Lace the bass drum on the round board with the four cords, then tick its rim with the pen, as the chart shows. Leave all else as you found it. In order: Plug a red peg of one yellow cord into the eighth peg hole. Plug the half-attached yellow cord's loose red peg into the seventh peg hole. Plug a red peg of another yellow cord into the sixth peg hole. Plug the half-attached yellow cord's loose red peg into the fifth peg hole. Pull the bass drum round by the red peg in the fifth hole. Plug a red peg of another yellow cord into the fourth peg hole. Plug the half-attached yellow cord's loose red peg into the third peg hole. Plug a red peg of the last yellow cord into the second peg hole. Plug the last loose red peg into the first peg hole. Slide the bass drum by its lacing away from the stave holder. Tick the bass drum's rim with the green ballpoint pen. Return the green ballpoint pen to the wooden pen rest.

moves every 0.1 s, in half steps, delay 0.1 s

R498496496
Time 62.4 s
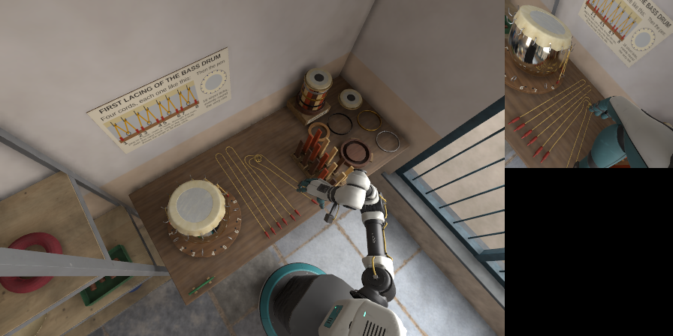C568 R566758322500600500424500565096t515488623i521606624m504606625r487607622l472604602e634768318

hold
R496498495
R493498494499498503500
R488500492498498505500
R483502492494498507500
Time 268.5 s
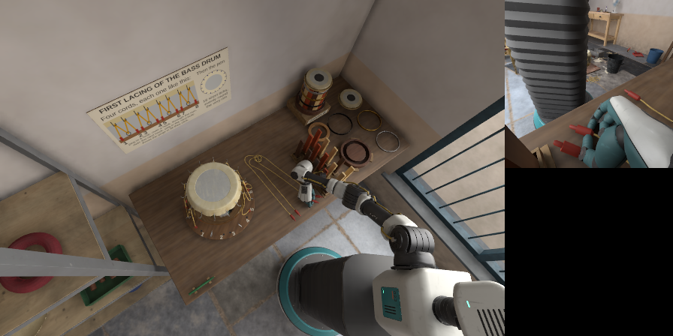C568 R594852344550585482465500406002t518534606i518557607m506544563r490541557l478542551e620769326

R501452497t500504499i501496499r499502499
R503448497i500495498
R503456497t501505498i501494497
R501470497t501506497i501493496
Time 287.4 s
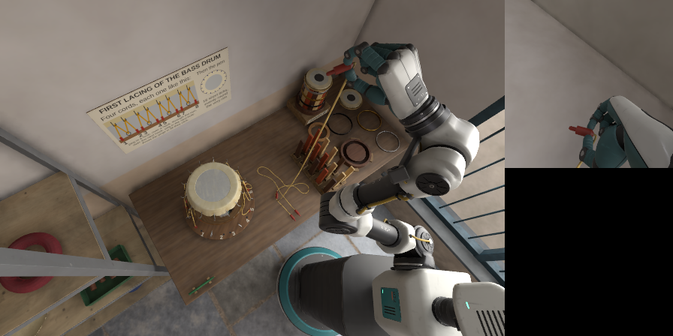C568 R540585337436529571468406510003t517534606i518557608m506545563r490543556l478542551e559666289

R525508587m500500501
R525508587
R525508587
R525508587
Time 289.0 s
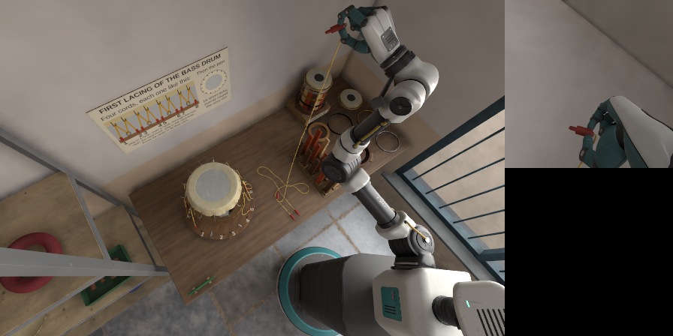C568 R551605382438532572464407510003t517534606i518557608m506545564r490543556l478542551e573686328

hold
hold
R506536515499506487500
R509576531499512472500
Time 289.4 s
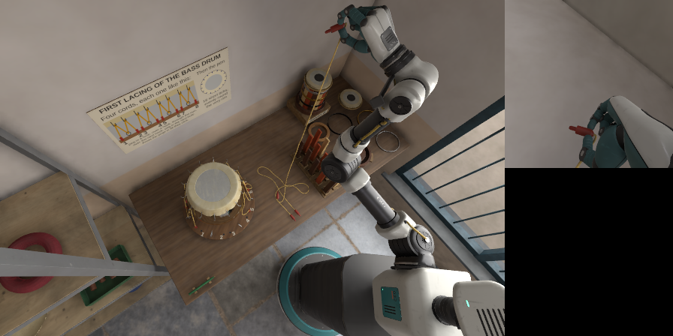C568 R551608384440534573462408511003t517534606i518557608m506545564r490543556l478542551e574687330

R510600539498514464500
R507600532498512464500i501494497
R502600521499512461500t501507497i501493497m500500499
R497598512499512461500t501508496i501492496
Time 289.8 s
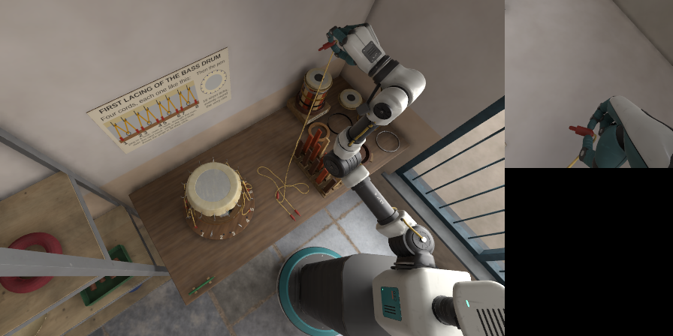C568 R553630391458547577441421516003t517534606i518557608m506545564r490543556l478542551e582702339

R489594505499510461500t501509496i502491496
R482598499499510461500t501510496i502491495
R476602495500510461500i502490495
R472604490500508461500t501510495
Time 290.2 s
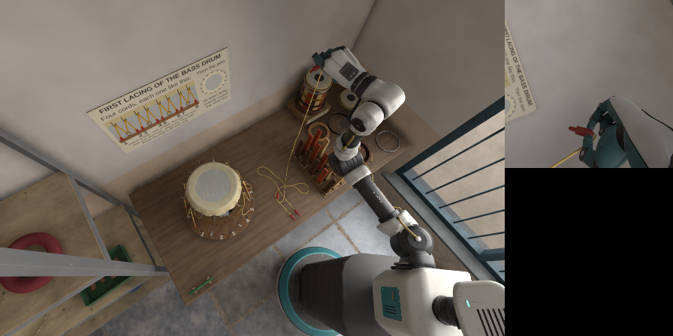C568 R550651392478556580423439521002t517534606i519557608m506545563r490543556l478542551e590714344

R468604486501506462500
R465606480500506465500
R466604478501506467500
R465606474502504469500
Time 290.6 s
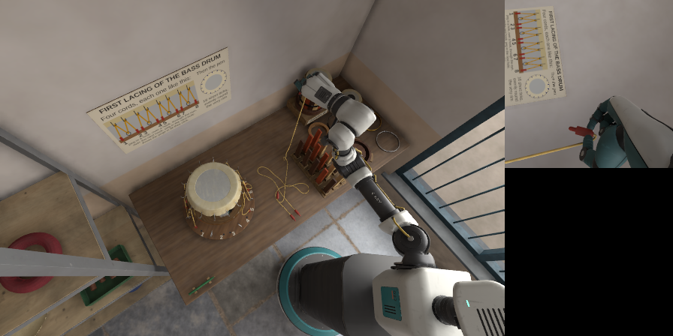C568 R545674389497558581412460525002t517534606i519557608m506545563r490543556l478542551e597726345

R466604471503500471500
R469604470503498471500
R472606466503496472500
R473604464504494474500
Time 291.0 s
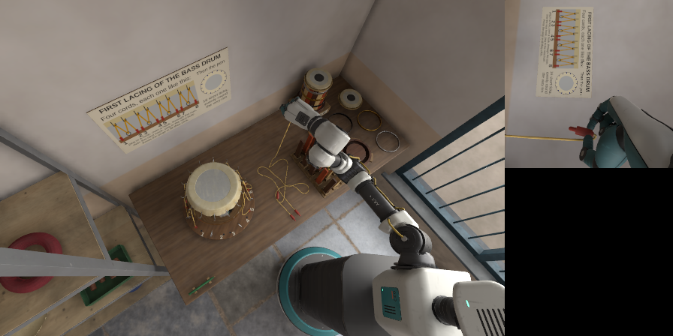C568 R539696384508555583405478523002t517534606i519557608m506545563r490543556l478542551e601737344

R477604462503492477500
R481604460503490477500
R484604459503488477500t502509496i502491495
R487604455502486480500t501508497i501492496
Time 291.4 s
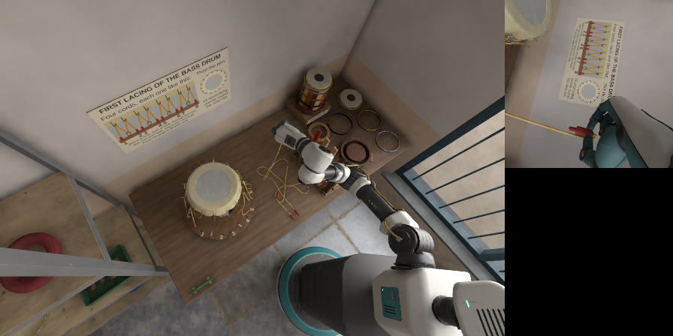C568 R535718377511551585401494516002t517534606i519557608m506545563r490543556l478542551e607749340

R489604455503484481500t501505498i500495498
R490604452502480484500
R491602449501478487500i501495497
R490600448502474488500t501506497
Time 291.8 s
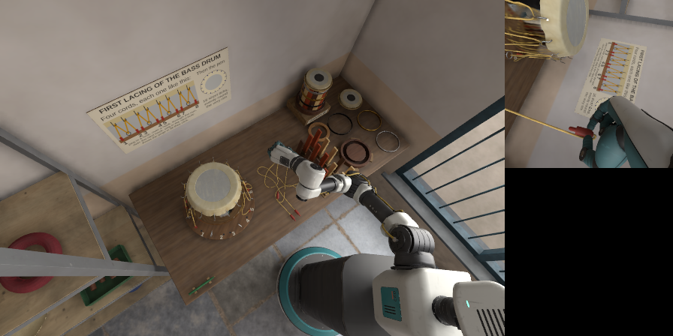C568 R533740368505549587400505503003t517534607i518557609m506545563r490543556l478542551e616760334

R489600444500470491500
R486596443499466492500
R484594442496464495500i501494497
R481588441495462498500t501507497i501493497
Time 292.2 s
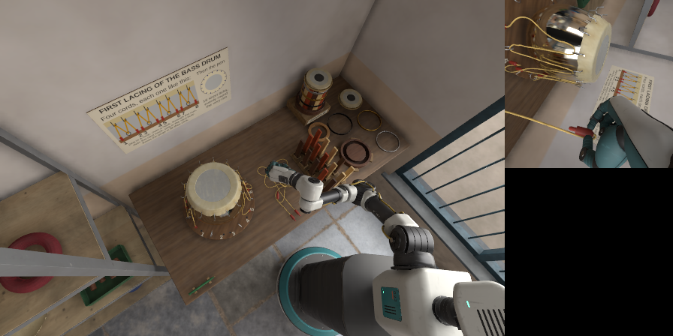C568 R529761356488549586403511480003t517534606i518557608m506545563r490543556l478542551e627768328

R479584442495460498500t501508497i501492496
R477582442495460498500t501509496
R475580443493460499500i502491495
R475576443493460499500t502511495i502490494
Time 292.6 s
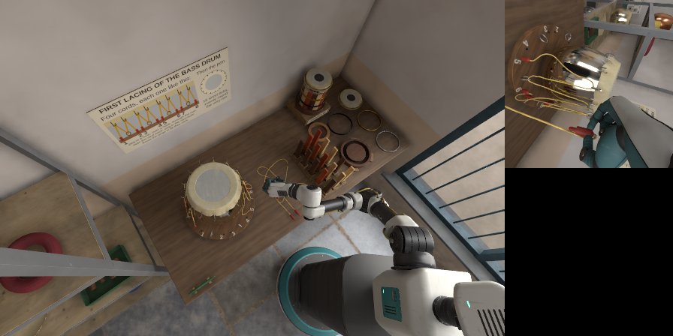C568 R524778345466552578412511454002t517534607i518557608m506545563r490543556l478542551e635774321

R475578443492460501500
R475578441491460504500
R474580439491462508500
R474576439490464513500
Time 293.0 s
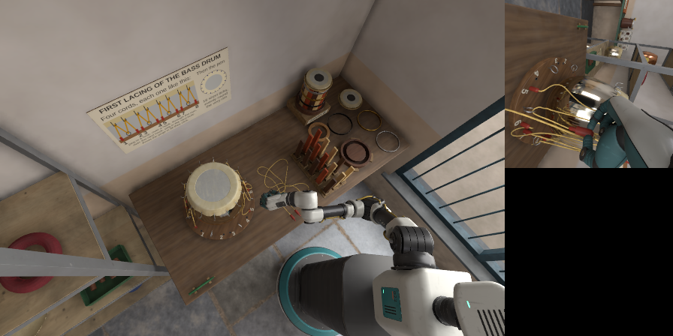C568 R519795332445555563427506432002t517534607i518557608m506545563r490543556l478542551e639779313

R478564449491470515500
R483546461494480511500
R490522478496490506500
R496506491t501509495i502491495
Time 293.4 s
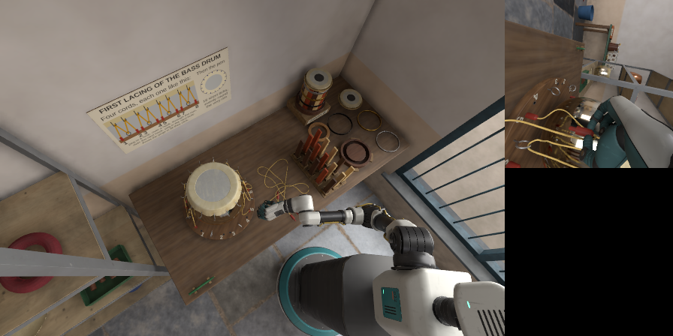C568 R515805324433553552438498422002t517534607i518557608m506545563r490543556l478542551e639783306

R499498498500498500500t501506497i501494497
Rt501505498i501495498
hold
hold
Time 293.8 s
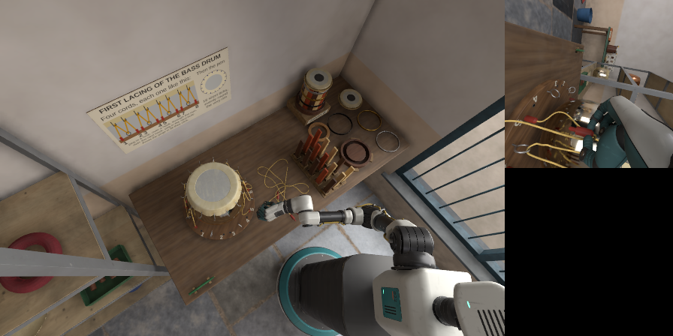C568 R515805324432553551439498421003t517534607i518557609m506545563r490543556l478542551e640782307

Ri501495497m500500501
hold
hold
hold
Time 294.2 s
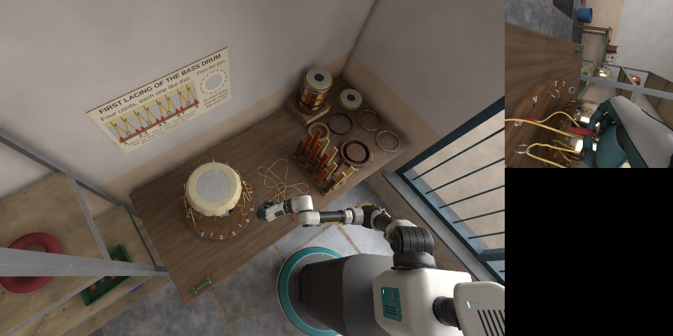C568 R515805324432553551439497421003t517534607i519557608m506545564r490543556l478542551e639782307

hold
hold
hold
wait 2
R501514497
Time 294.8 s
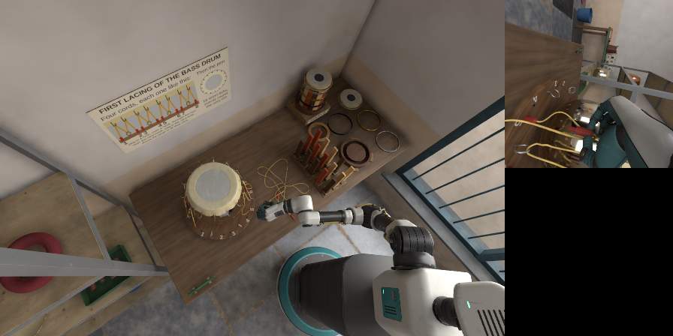C568 R515805324432553551439497421003t517534607i519557608m506545564r490543556l478542551e639782307

R502532499498500501500
R502558499
R503572501498498501500
R504582500497498503500
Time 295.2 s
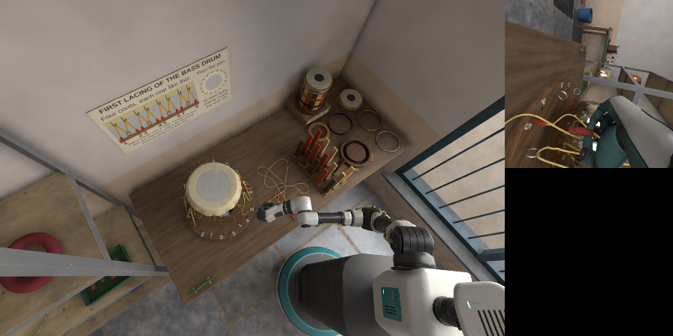C568 R515816324432553550439496421003t517534607i519557608m506545564r490543556l478542551e639784303

R504582500
R497574497498500501500
R485560496498500501500
R469536494t501506497
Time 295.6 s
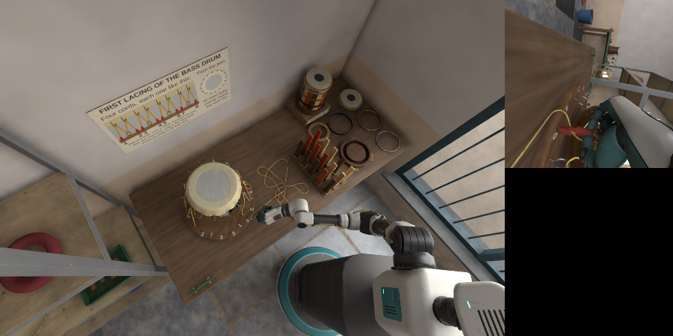C568 R515831324431552549439494421003t517534607i519557608m506545564r490543556l478542551e636786300

R457522490
R450510489
R449508487
R455504491
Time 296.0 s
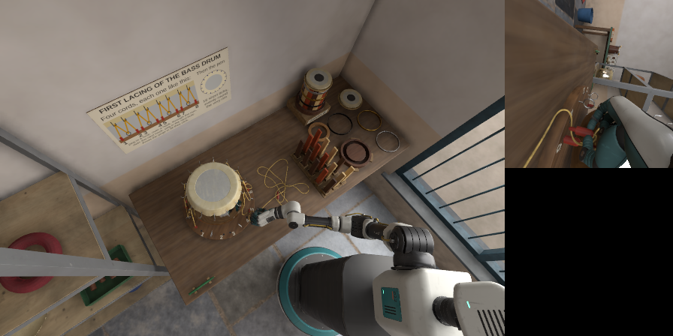C568 R505835322430553549439494421003t517534607i519557608m506545564r490543556l478542551e626787296

R462502493
R475502493
R485500496
hold
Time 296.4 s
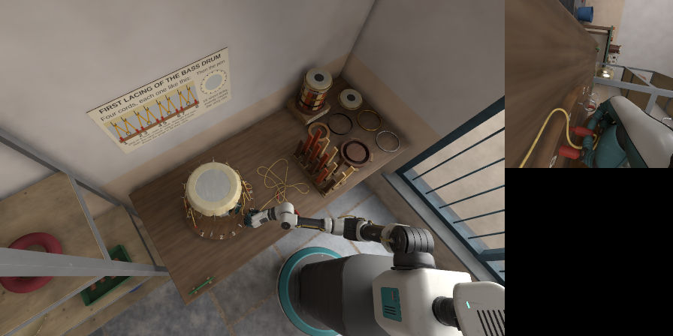C568 R499837321431553549439494421003t517534607i519557608m506545564r490543556l478542551e619787294

R499496498
hold
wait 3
R498496501
hold
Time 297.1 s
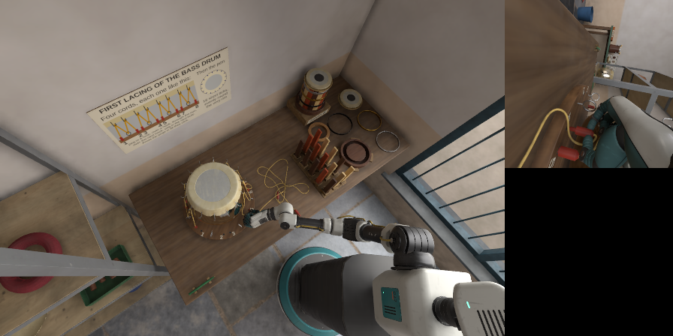C568 R499836321431553549439494421003t517534607i519557608m506545564r490543556l478542551e619787294

hold
hold
R502498499
R501500497498500501500
R501502497
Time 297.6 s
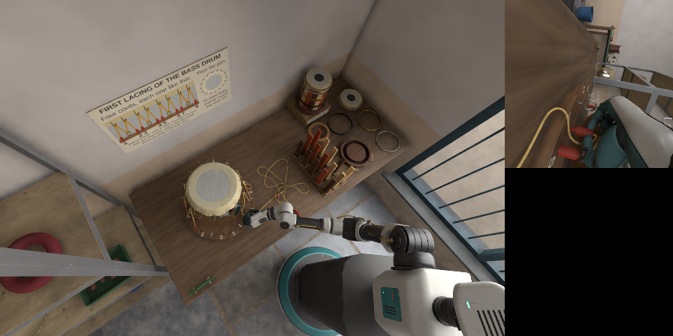C568 R499837322430553549439493421003t517534607i519557608m506545564r490543556l478542551e619787294

R501502497
R501502497
R501502497
R501502497
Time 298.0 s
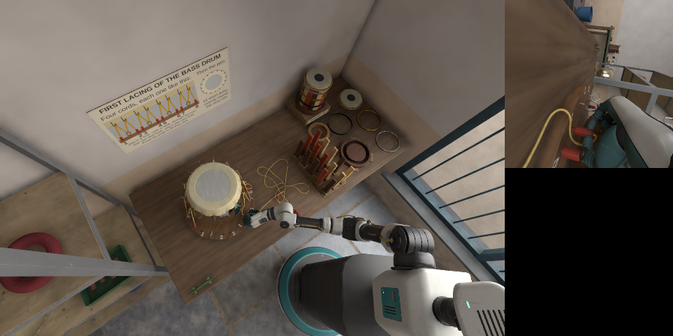C568 R499838322430553548439493421003t517534607i519557608m506545564r490543556l478542551e618787294

R499502498
R499502498
R501502497
Ri501494497
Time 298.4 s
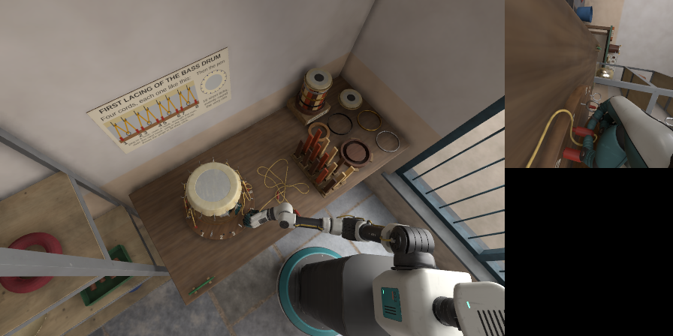C568 R499839322430553548439493421003t517534606i519557608m506545564r490543556l478542551e618787294

Rt501507497i501493497m500500499
Rt501508496i501492496
Rt501509496
Rt502515492i503486492m500500501r500500501l501499501
Rt504522487i505480486
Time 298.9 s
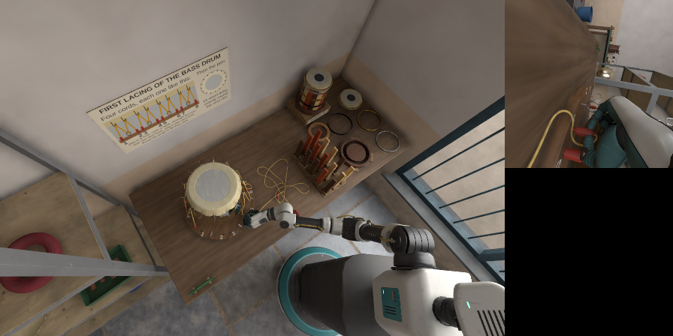C568 R499839321430553548439493421002t516534606i518557608m506545563r490543556l478542551e618787294

R500500500t504524485i505478484
R500504500m500500499r500500499l500501500
R499508498
R501510497
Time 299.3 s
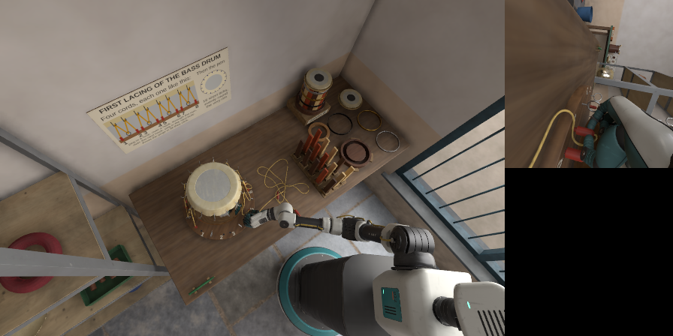C568 R499840322430553548439493421002t516535606i518557608m506545563r490543557l478542551e618787294

R501512497
R501514497
R501518497
R501520497
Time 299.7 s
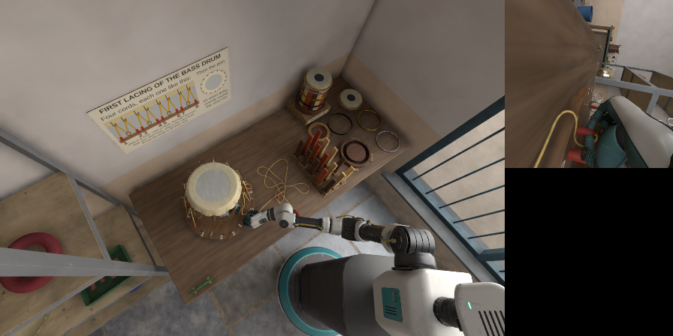C568 R499841322430552549439493421001t515535606i518557608m506545563r490543556l478542551e617787294

R501524497
R501524497
R501524497
R501526497
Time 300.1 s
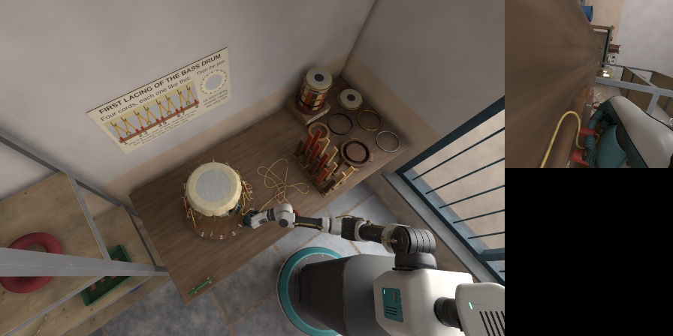C568 R499842322430552549439492421001t513536605i518557608m506545563r490543556l478542551e616787294

R501526497
hold
hold
R501518497t507517491i504482489
R501516497t502506498i501493497
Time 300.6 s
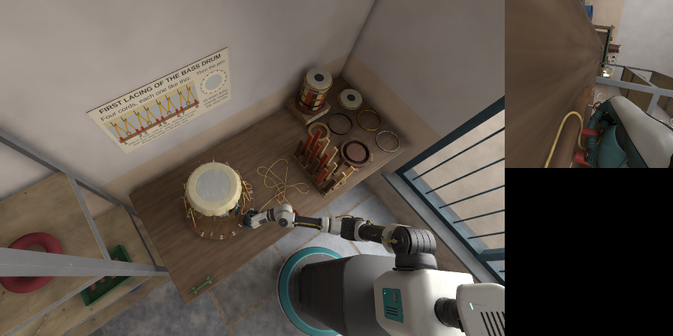C568 R499843322430552549439492421000t511536605i518557608m507545563r490543556l478542551e616787295

R501512497t500499500i500501500
R501506497500500500500t500496501i499503500
R497492499t500494501i499505499
R499484498t503491502i499508499m500499505r500499502l500498503
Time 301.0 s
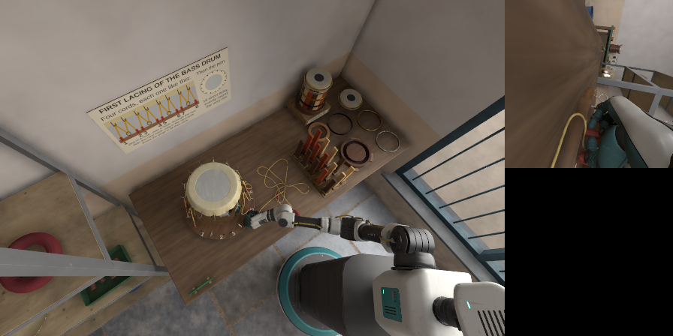C568 R499844321430553549439492421005t511533605i518560608m506545563r490543556l478542551e616787294

R505480496t505491502m500499506r500498506l500499503
R514478492t507492501i500503500m500500506r500499505l500499504
R521470484m500500506
R529456477t502502500m500500505r500500502l501498504
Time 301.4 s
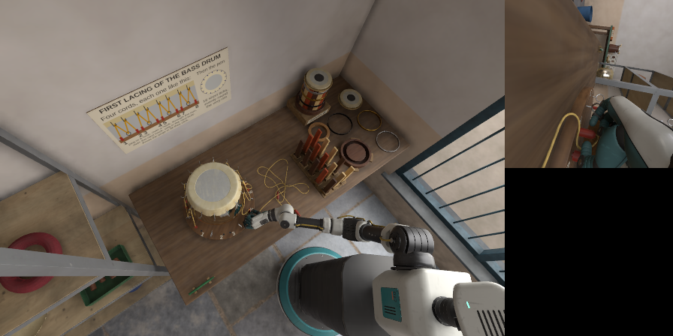C568 R502840320430552549439492421017t518523607i518566608m507544570r490541562l478541555e621788293

R536438472t500504500m500499504r500500502
R540430472t499504500r500500502l501499503
R533438475r500500502
R523456482m500500501r500500502
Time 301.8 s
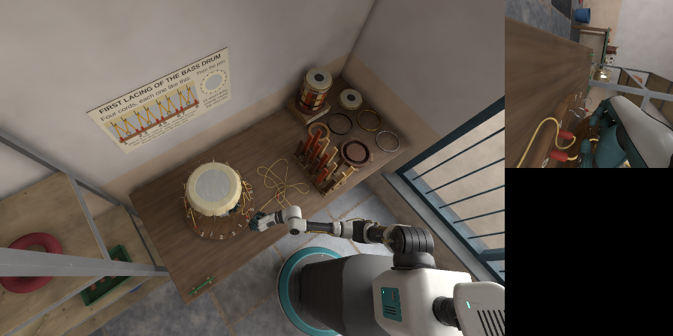C568 R509828315430552549439492421013t518527607i518566608m507543574r490541564l479539559e632789291

R510476489t500501500l500500501
Rr500499501
Rr500499501
hold
hold
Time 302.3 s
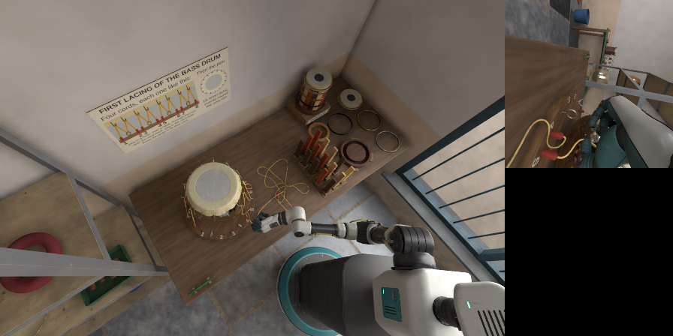C568 R510825314430552549439492421012t518528607i518566608m506543574r490540566l479539560e634789290

hold
R503496503497504497500t500499500i500501500
R506494508491510493500
R510492513484516489500
R512490517478520485500
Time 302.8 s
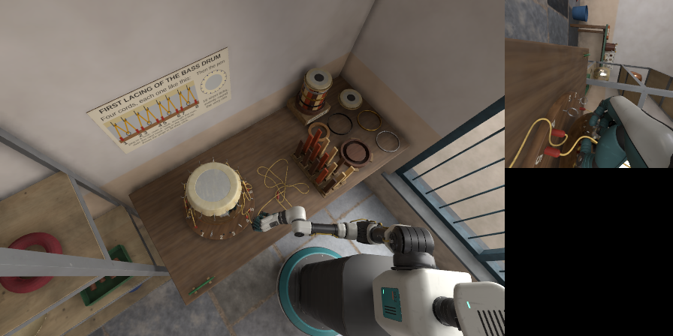C568 R512825316435558549434490425013t518528607i518567608m506543574r490540566l479539560e634789291

R515488520476526484500
R516486521478528485500
R517486523479530487500
R517486523480530489500
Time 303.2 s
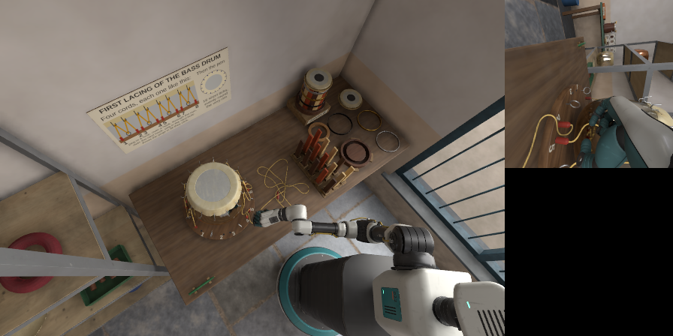C568 R516824320451572549420487441013t518528607i518567608m506543574r490540566l479539560e634788293

R516486521481532491500
R518486521483532490500
R518486521483532492500
R520488522483534492500
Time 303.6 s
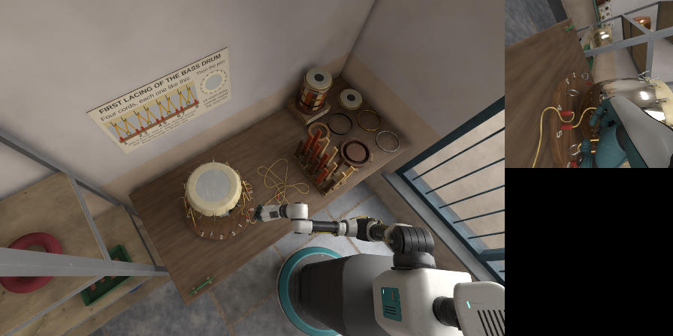C568 R520822325467581548409486462013t518528607i518567608m506543574r490540566l479539560e634788294

R520490522482534495500
R522490521482534495500
R524492520483534496500
R526494519483534496500
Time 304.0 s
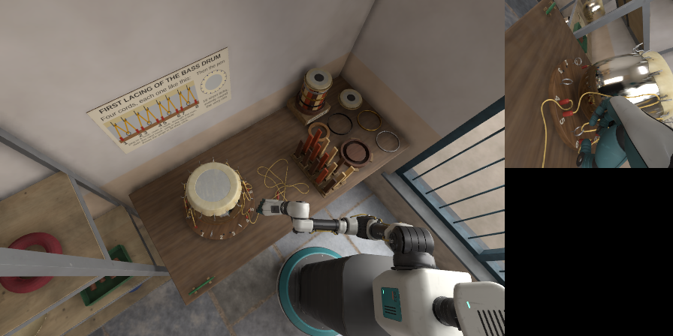C568 R525820330482588543402486487013t518528607i518567608m506543574r490540566l479539560e634787296

R526496519485534496500
R526496519486534497500
R528496519484534498500
R530498520485534500500
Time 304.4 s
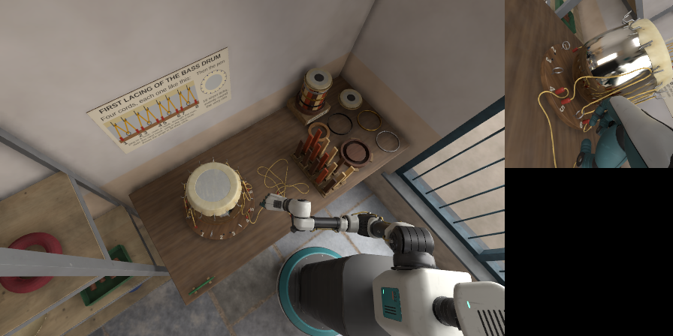C568 R531820334493593536401488512013t518528607i518567608m506543574r490540566l479539560e636786299

R530498520485536500500
R532500519485536500500
R533500521486536502500
R536502522486534504500
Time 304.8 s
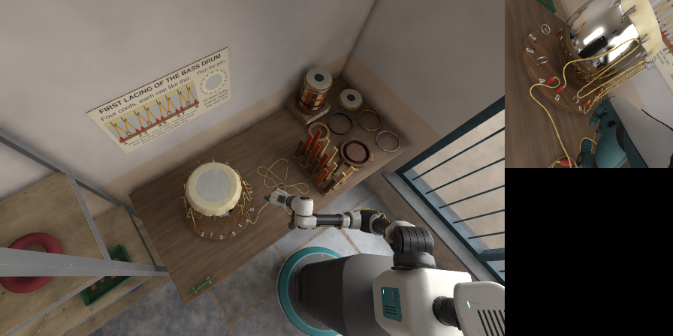C568 R538821338500597526408490538013t518528607i518567608m506543574r490540566l479539560e639784303

R535502520486534504500
R535500520486536504500
R533500521489536505500
R533500521490534507500
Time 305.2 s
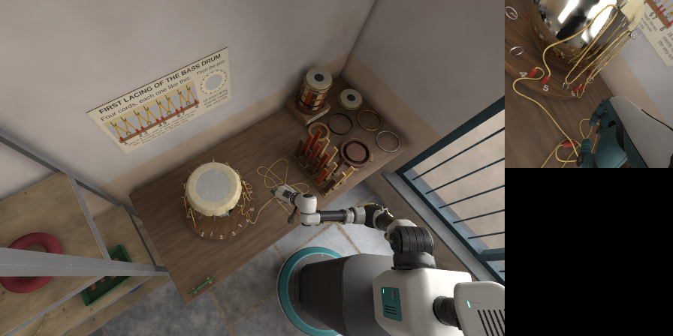C568 R545822342502599517421491560013t518528607i518567608m506543574r490540566l479539560e643781308

R527500517492528506500
R520498511493520505500
hold
R502498499500504500500
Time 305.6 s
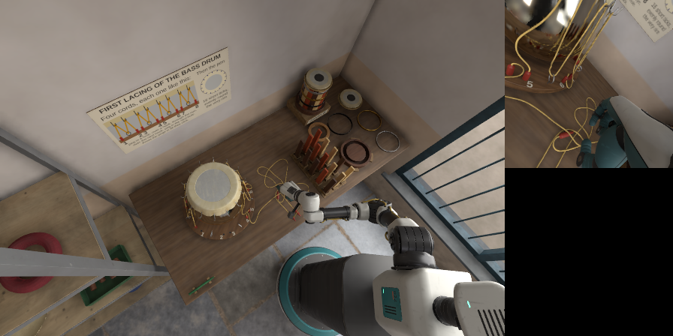C568 R550822345500599512431492572013t518528607i518567608m506543574r490540566l479539560e647778312

hold
hold
hold
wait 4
B502503502
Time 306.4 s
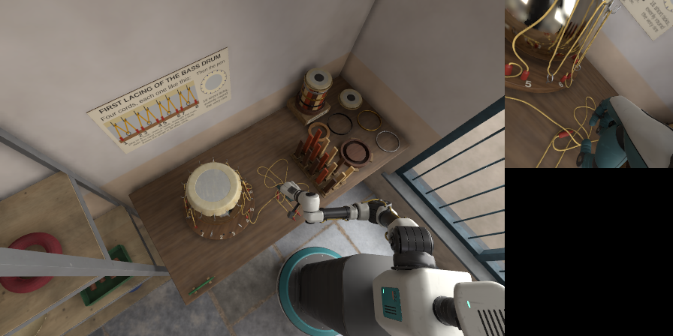C568 R549822345501599512431492572013t518528607i518567608m506543574r490540566l479539560e646779311

B507513510
B515527522
B521541532
B525548537
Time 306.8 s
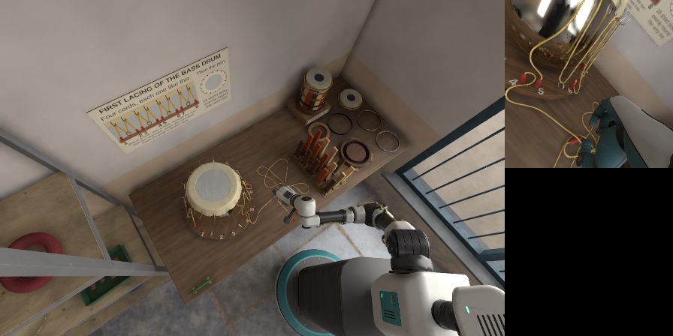C568 R538822332500599511427492568013t518528607i518567608m506543574r490540566l479539560e635779302

B527551539
B525547537
B520537530
B512523519
